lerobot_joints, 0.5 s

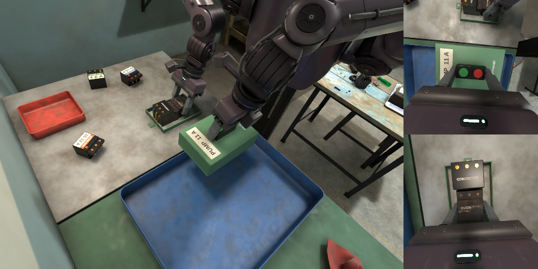R joints -47 136 43 140 -61 -10 10, 380 -201 833, 30 -7 -95, -23 -97 0, 54. L joints 139 15 -131 99 -40 47 78, 479 12 972, -6 -24 -97, -97 24 0, 68. Torso joints 608. Base. Camera 830 138 1371, -57 -29 -77, -59 80 13
{"right_j1.pos": -47.4, "right_j2.pos": 136.5, "right_j3.pos": 43.0, "right_j4.pos": 140.3, "right_j5.pos": -61.3, "right_j6.pos": -9.8, "right_j7.pos": 9.7, "right_grip.pos": 49, "left_j1.pos": 139.3, "left_j2.pos": 15.5, "left_j3.pos": -130.6, "left_j4.pos": 98.8, "left_j5.pos": -39.8, "left_j6.pos": 47.4, "left_j7.pos": 77.9, "left_grip.pos": 62, "t1.pos": 608.3, "forward.pos": 0.0, "left.pos": 0.0, "turn_left.pos": 0.0}

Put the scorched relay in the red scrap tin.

{"right_j1.pos": -42.4, "right_j2.pos": 135.1, "right_j3.pos": 44.9, "right_j4.pos": 141.7, "right_j5.pos": -63.5, "right_j6.pos": -4.2, "right_j7.pos": 10.1, "right_grip.pos": 40, "left_j1.pos": 139.4, "left_j2.pos": 15.6, "left_j3.pos": -130.6, "left_j4.pos": 98.9, "left_j5.pos": -39.8, "left_j6.pos": 47.4, "left_j7.pos": 78.0, "left_grip.pos": 52, "t1.pos": 608.4, "forward.pos": -0.1, "left.pos": 0.2, "turn_left.pos": 0.0}
